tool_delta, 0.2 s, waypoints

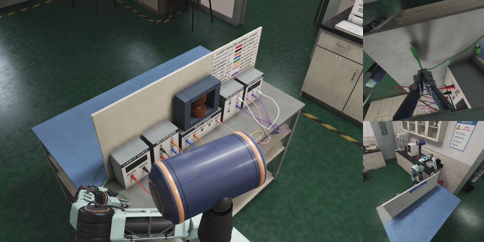R -243 1216 714, 38 84 39, -71 0 70, 2. Base. Camera 2096, 0 70 71, 100 0 0

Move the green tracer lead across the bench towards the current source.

R503487509498478499498 B500500500
